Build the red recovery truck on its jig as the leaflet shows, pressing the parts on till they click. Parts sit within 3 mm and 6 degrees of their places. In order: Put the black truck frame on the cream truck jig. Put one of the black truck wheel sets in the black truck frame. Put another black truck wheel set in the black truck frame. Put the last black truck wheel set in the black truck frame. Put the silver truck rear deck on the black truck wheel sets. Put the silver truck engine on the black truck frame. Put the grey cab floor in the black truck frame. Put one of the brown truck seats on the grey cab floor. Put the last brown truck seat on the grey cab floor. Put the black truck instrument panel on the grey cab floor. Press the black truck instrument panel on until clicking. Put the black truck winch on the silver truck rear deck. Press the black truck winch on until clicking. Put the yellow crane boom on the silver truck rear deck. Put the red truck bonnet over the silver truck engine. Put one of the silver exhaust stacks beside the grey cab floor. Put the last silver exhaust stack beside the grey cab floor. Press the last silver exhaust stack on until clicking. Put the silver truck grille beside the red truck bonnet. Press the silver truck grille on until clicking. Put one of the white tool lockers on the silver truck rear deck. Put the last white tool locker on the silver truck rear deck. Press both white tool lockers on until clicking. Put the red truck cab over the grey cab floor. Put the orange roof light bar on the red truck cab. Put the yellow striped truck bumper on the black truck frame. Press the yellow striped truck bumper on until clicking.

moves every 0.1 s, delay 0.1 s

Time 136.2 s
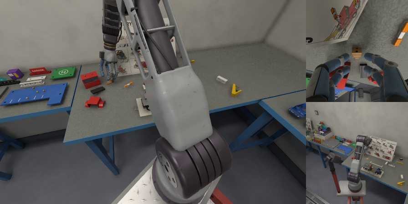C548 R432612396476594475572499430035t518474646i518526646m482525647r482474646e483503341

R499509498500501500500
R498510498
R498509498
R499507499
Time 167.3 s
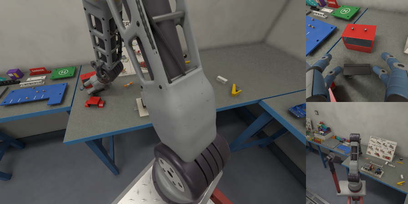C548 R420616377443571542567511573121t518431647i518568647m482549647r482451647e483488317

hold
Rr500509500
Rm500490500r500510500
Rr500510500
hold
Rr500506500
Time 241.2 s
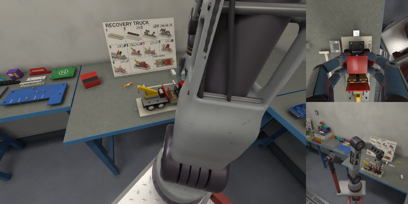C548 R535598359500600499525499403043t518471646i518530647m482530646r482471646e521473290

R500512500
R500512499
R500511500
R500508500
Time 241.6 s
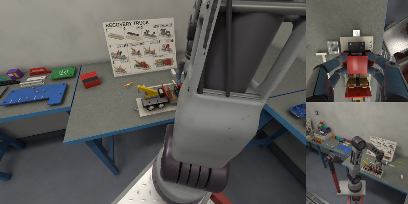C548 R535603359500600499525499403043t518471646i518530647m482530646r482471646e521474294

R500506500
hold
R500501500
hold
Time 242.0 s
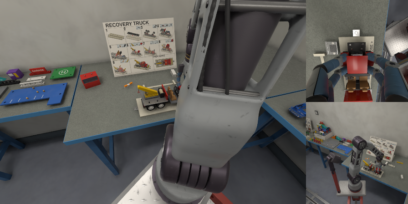C548 R535605359500600499525499403043t518471646i518530646m482530646r482471646e522474296

hold
Rt500529489i500457480r500540483
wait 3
R500502500
R500504500
R500505500
R500507500
R500509500
R500510500
Ri500458481m500459482r500540482
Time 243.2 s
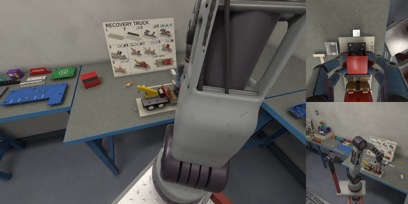C547 R535606359500600499525499403043t518471646i518530646m482530646r482471646e522475297

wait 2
R499505499t500515496i500477494m500477494r500522494
R499501499t500499500i500499500m500499500r500500501
R500501500i500500501m500500501
R500500500i500501500m500501500r500500499
R500497500t500500499r500500499
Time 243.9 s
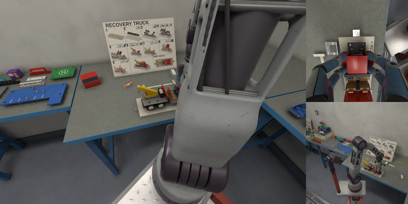C548 R535605359500600499525499403047t518469646i518532647m482532647r482469647e522474296

R500493500t500499500i500500499
R500488500t500496500i500504499m500504499r500496500
R500486500t500491501i500508500m500508500r500491501
R500491500i500508500m500509500
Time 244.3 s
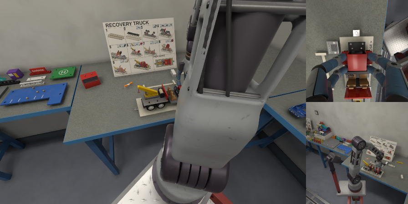C548 R535602359500600499525499403052t518466646i518534646m482534646r482467646e521474294

Rt500495500i500505500m500505500r500495500
R500500500i500501500
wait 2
R500494504t500504500i500497500m500496500r500503500
R501488511t500507500i500493500m500493500r500507500
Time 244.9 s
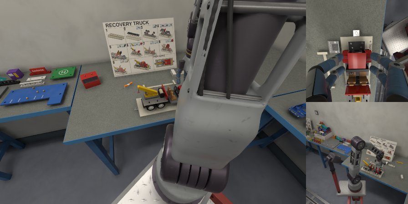C548 R535600359500600499525499403064t518460646i518540646m482540646r482460646e521474292

R501486523t500510500i500490500m500490500r500510500
R502489536t500511500i500488500m500489500r500512500
R502489549t500511500i500488500m500488500r500512500
R503488558t500511500i500488500m500489500r500511500
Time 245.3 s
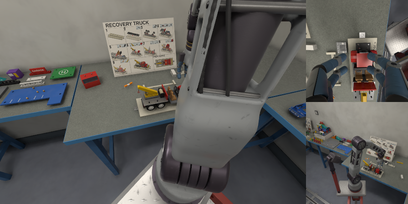C548 R535596368500600499525499403046t518469646i518531647m482531646r482469646e521474296

R503487564501500500500t500501500i500498500m500498500r500502500
R503486565t500505499i500493498m500493498r500507498
R503485564t500502500i500498500m500499500r500501500
R503486561t500504500i500496500m500496500r500504500
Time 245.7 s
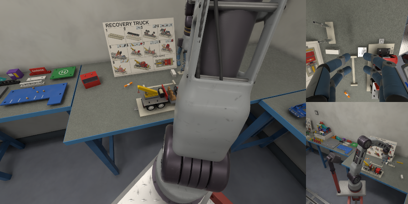C548 R537590392500600499525499403030t518477646i518523646m482523646r482477646e524480313

R502489553t500502501i500498501m500498501r500502501
R502492542t500502500i500497500m500497500r500503500
R501500527t500506498i500491497m500492498r500508498
R501507515t500501500i500499500m500499500r500501500
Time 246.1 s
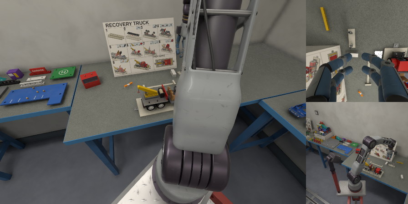C548 R538586414500600499525499403021t518481647i518519646m482519646r482481646e525488328

R500507506i500502501r500499501
Rt500497501
R500500500
Ri500501500
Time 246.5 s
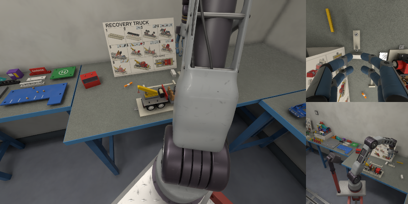C548 R538588418500600499525499403020t518482646i518518647m482518646r482482647e525490332

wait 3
R500503500
R500506500
R500510500
R500513500
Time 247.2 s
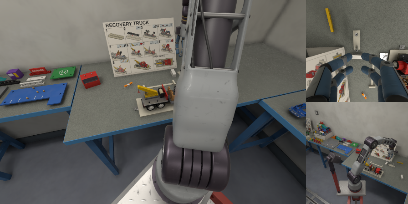C548 R538589418500600499525499403021t518481646i518518647m482518646r482482647e526490332

R500517500
R500520500
R500521500
R500520500
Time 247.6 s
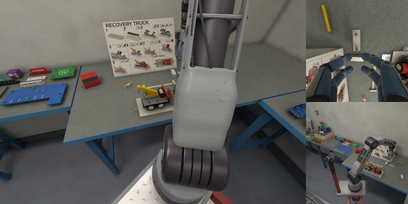C548 R538595418500600499525499403021t518481646i518518647m482518646r482482647e526492334

R500517500
R500516500
R500514500
R500511500
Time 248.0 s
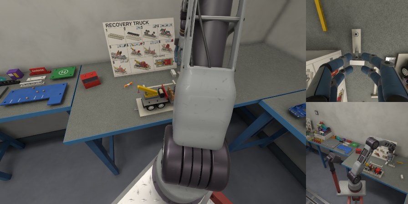C548 R538602418500600499525499403021t518481646i518518647m482518646r482482647e526494337

R500507500
R500504500
hold
hold
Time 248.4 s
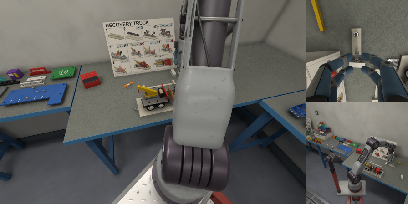C548 R538606418500600499525499403021t518481646i518518647m482518646r482482647e526495338

hold
Rt500503500i500497500m500498500r500504500
Rt500505500i500495500m500496500r500505500
Rr500505500
Rt500505500i500495500m500496500r500506500
Rt500505500i500495500m500496500r500505500
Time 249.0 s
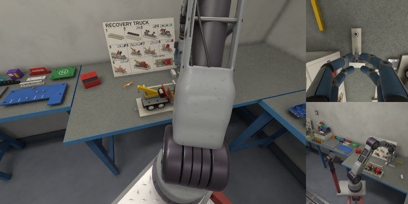C548 R538606418500600499525499403013t518486646i518515647m482515646r482486647e526495338

Ri500495500m500496501r500506500
Rt500505500i500495500m500496501r500506500
Rt500499500i500499500m500496500r500506500
Rt500499500m500494500
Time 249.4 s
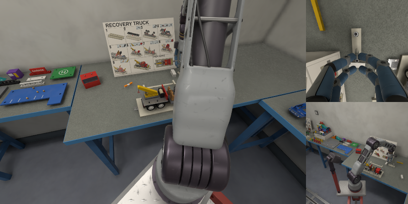C548 R538606418500600499525499403005t518490647i518511647m482511647r482492647e526495338

Rt500501499i500498499m500496499r500501499
Rt500506498i500493497m500494497r500505497
Rt500510497i500488495m500490495r500511495
Rt500508497r500511495
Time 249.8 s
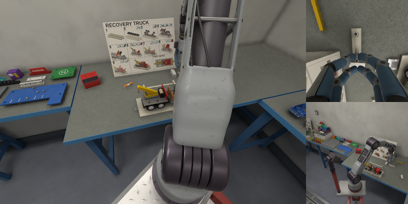C548 R538606418500600499525499403004t518490647i518510647m482507647r482494647e526495338

Ri500488495
hold
hold
R499492499
R499485497500498500500
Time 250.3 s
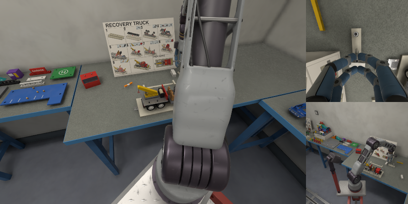C548 R538606418500600499525499403002t518491647i518509647m482507646r482495646e526495338

R496482491500489500500
R494485483500478500500
R491488475500468500500
R489490471500461500500
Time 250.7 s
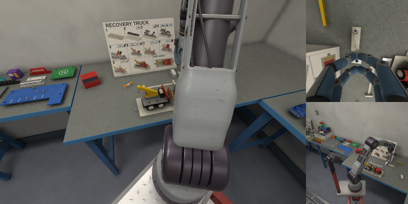C548 R536600414500600499539499408002t518491647i518509647m482507646r482495646e525491333

R488491470500456500500
R488491470500453500500
R489491471500453500500
R489492472500453500500
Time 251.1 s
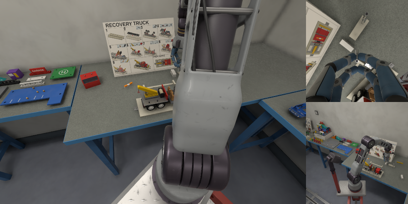C548 R532596403500600500583500445002t518491647i518509647m482507646r482495646e523484323

R490492472499452500500
R490492473499452500500
R490492473500452500500
R490492473500453500500
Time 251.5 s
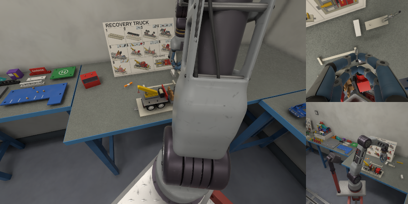C548 R528593391500600500600500508002t518491647i518509647m482507646r482495646e520479312

R490491473500453500500
R490491473499452500500
R489491473500452500500
R489491472500453500500
